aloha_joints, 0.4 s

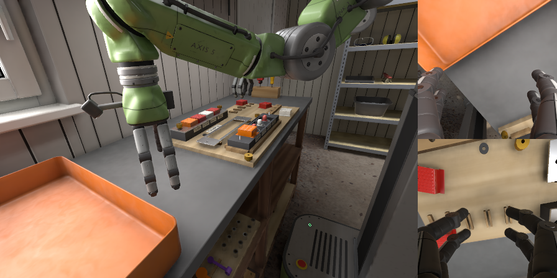R joints -8 18 18 75 122 146 49, 555 -127 957, 0 1 -100, 16 99 1, 54, tips 19 -35 146, 18 35 146, -18 35 146, -18 -35 146. L joints 50 34 1 76 124 143 -141, 413 597 967, 0 0 -100, 83 -56 0, 126, tips 18 74 147, 18 -74 147, -18 -74 147, -18 74 147. Torso joints 818. Base. Camera 144 801 1152, 52 -75 -40, -83 -55 -6
[0.879, 0.590, 0.018, 1.321, 2.158, 2.502, -2.459, 1.00, 0.018, 0.074, 0.147, 0.018, -0.074, 0.147, -0.018, -0.074, 0.147, -0.018, 0.074, 0.147, -0.140, 0.318, 0.316, 1.316, 2.134, 2.545, 0.861, 0.43, 0.019, -0.035, 0.146, 0.018, 0.035, 0.146, -0.018, 0.035, 0.146, -0.018, -0.035, 0.146, 0.818, 0.000, 0.000, 0.000]

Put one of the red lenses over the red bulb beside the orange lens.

[0.880, 0.591, 0.018, 1.321, 2.158, 2.502, -2.459, 1.00, 0.018, 0.074, 0.147, 0.018, -0.074, 0.147, -0.018, -0.074, 0.147, -0.018, 0.074, 0.147, 0.040, 0.485, 0.223, 1.168, 2.247, 2.383, 0.838, 0.44, 0.019, -0.036, 0.146, 0.018, 0.036, 0.146, -0.018, 0.035, 0.146, -0.018, -0.036, 0.146, 0.818, 0.000, 0.000, 0.000]
